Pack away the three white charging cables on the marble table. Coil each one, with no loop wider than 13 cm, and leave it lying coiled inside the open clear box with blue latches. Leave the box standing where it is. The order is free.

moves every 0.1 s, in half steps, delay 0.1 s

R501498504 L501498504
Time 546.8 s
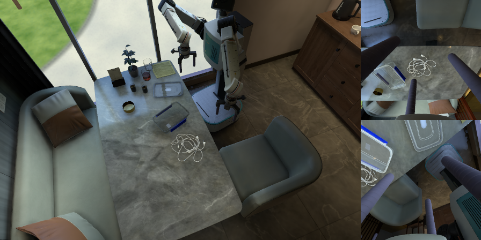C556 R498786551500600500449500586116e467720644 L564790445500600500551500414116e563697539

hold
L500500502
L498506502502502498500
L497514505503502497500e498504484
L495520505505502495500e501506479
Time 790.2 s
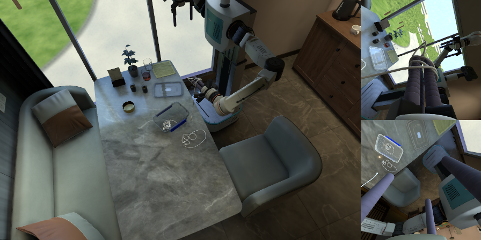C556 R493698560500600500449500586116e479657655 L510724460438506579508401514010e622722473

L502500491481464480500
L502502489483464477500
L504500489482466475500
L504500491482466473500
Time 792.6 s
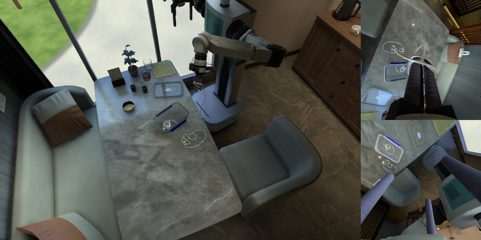C556 R493698560500600500449500586116e479657655 L514731444492583444463445425010e617700476

L503528524500438500500
L504532528500434500500
L505532530500432498500e415434534
L505532532500428498500e408442537
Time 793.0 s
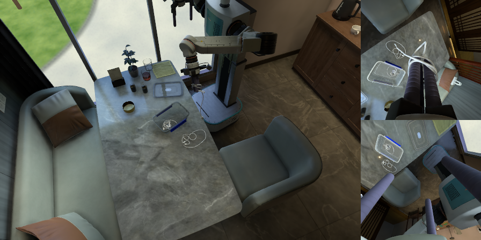C556 R493698560500600500449500586116e479657655 L515738448520582447503446416010e603684482

L505534530500426498500e405448540
L505534530500422500500e403458543
L505534532500416500500e401470543
L502532534502410500500e401484541
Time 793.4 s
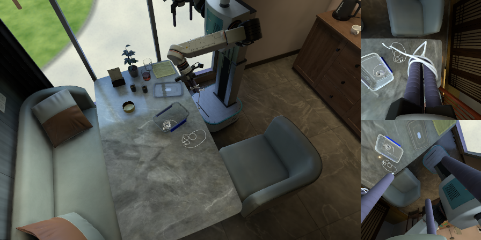C556 R492698560500600500449500586116e479657654 L516747454548582467548445432010e583672491

L497526533502410500500e409498533
L495522530502412502500e425510523
L495520530502410502500e444514515
L495518532501408504500e462516505
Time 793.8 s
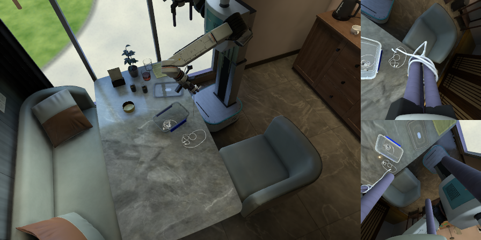C556 R492698560500600500449500586116e479657654 L515753461557582506580445478010e565670499

L493518532501406504500e483516496
L491518535503402503500e503512487
L483516535503404503500e510500491
L473512535503412503500
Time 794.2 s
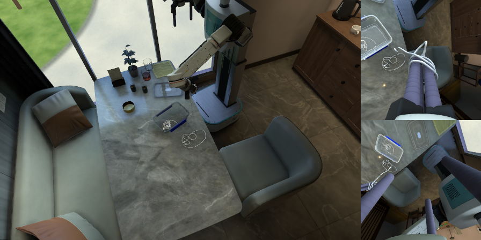C556 R493698560500600500449500586116e479657655 L513757467537582543576446538010e562672499

L459506536501420504500
L447502537499426504500
L441498536499432504500
L439496537501434506500
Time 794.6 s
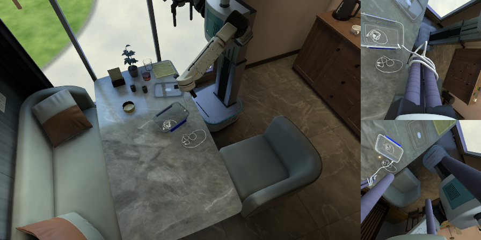C556 R493698560500600500449500586116e479657655 L503759474504583556542448574010e566667500

L439496537501434506500
L438496535498436502500
L437496537494436501500
L437496537492434502500
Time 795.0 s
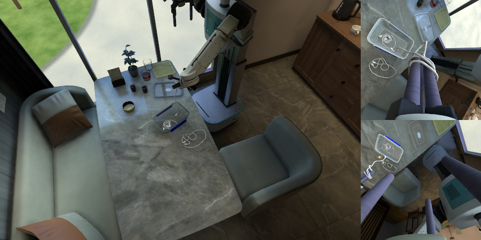C556 R493698559500600500449500586116e479657655 L488759481475582551502448585010e569661507

L440496534492438502500
L445498531495444503500
L458498524497456505500
L474498514499470504500
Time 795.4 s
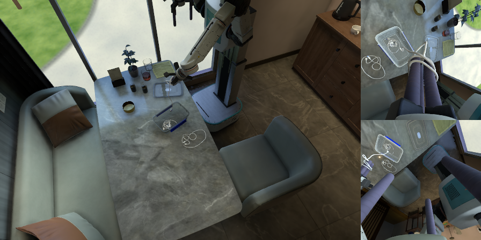C556 R492698560500600500449500586116e479657654 L476759488455584531464451580010e567652521

L487498507501484504500
L495498505
hold
hold
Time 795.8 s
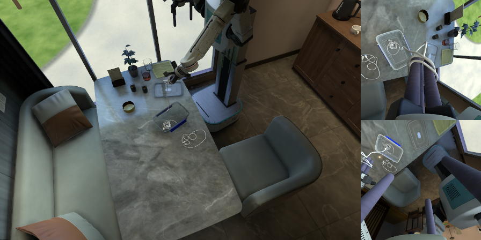C556 R493698560500600500449500586116e479657654 L473759489450583526457450576010e567650525

hold
hold
hold
hold
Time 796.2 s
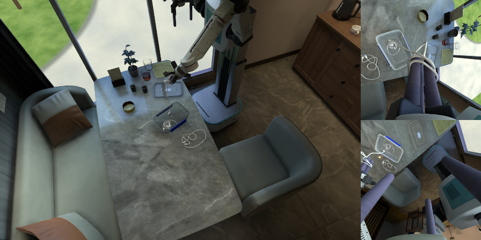C556 R493698560500600500449500586116e479657654 L473759489450583526457450576010e567650525

hold
hold
hold
hold
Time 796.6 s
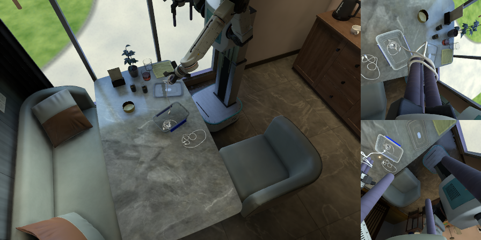C556 R493698560500600500449500586116e479657654 L473759489450583526457450576010e567650525

hold
hold
hold
hold
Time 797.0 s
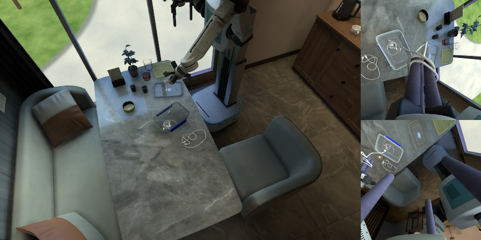C556 R493698560500600500449500586116e479657654 L473759489450583526457450576010e567650525

hold
hold
hold
hold
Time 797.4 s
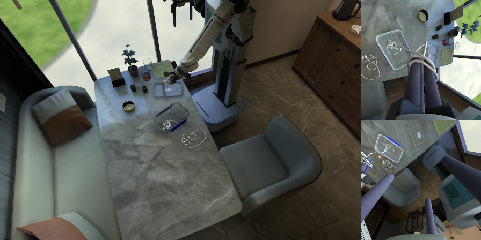C556 R493698560500600500449500586116e479657654 L473759489450583526457450576010e567650525

hold
hold
hold
hold
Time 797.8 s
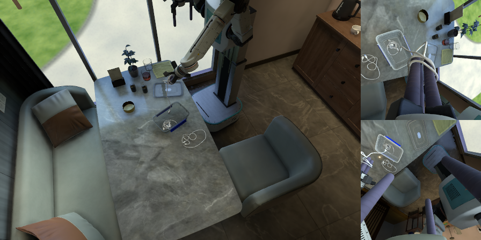C556 R493698560500600500449500586116e479657654 L473759489450583526457450576010e567650525

hold
L505514511
L506534519
L507544523
L507550523
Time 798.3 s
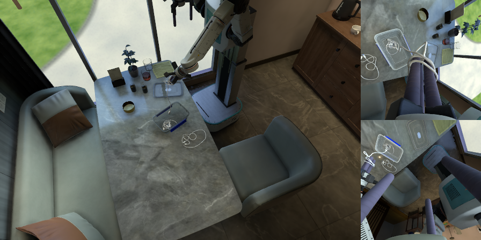C556 R493698560500600500449500586116e479657654 L473763491450583526457451576010e567651524

L507552523498500500500
L507556523
L507558523
L507560521
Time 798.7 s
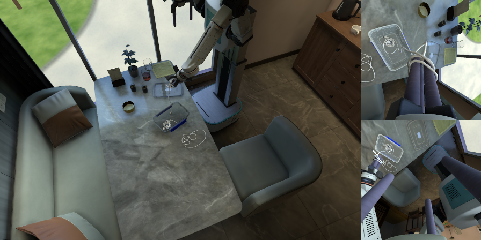C556 R492698560500600500449500586116e479657654 L475775495450583526457451576010e565653520

L507562521
L507560521500504500500
L514550517500532498500
L523538509497566497500
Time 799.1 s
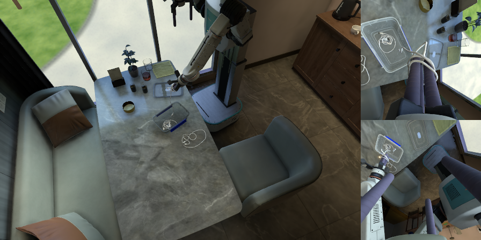C556 R493698560500600500449500586116e479657654 L476789499451583526458451577010e562659513

L527534502493588495500
L530538497490600494500
L531540493486608493500
L528540488483610496500
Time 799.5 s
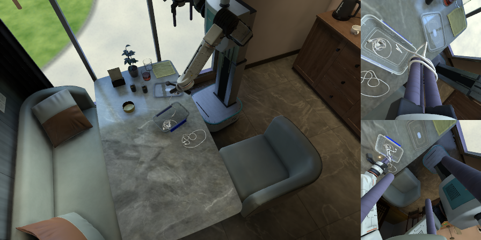C556 R493698559500600500449500586116e479657654 L481798500477586546511455589010e552670507

L523540484480610501500
L520542481477612505500
L516542478479612509500
L507540478482610512500
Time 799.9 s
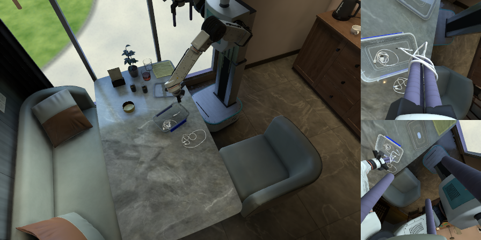C556 R492698560500600500449500586116e479657655 L487808495514592535577467555010e538679509

L503540477487610513500
L499542478492612512500e482522502
L495542479496612509500e488526492
L492542481497610505500e488526492
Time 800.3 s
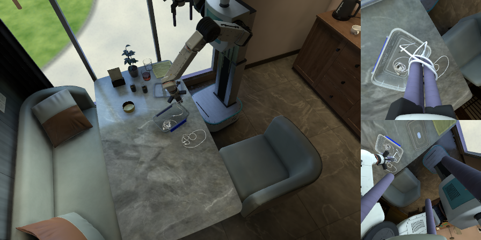C556 R492698560500600500449500586116e479657654 L487817490525596508595477479010e533683512

L486540485498610502500
L485540489500612502500
L486540493501612504500
L485540495503610505500e513522466
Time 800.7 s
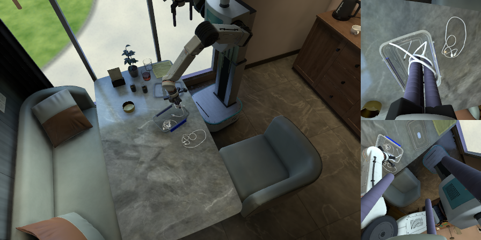C556 R492698560500600500449500586116e479657654 L484827486521597488547479414010e531688510

L485538497507606505500
L486536501509600504500
L489534505509592504500
L489530507509586502500e536544443
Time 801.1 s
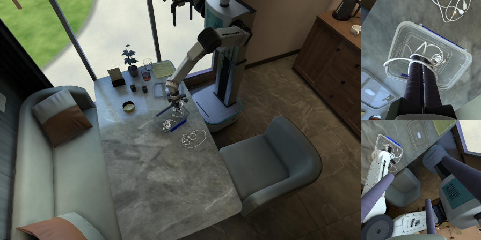C556 R493698560500600500449500586116e479657655 L481836486505598482469484406010e535693502

L492530508508582500500e540552440
L496528509508576498500
L498526511508574498500
L499526513507576496500e535564455
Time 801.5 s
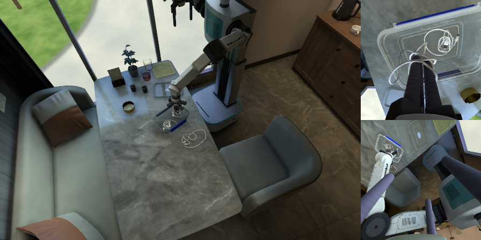C556 R493698560500600500449500586116e479657655 L479844487496599489419490442010e542703490

L501526512507574494500e532568460
L504526509505574495500e522560472
L504526509503574495500e513552483
L505526511503576495500e508548488
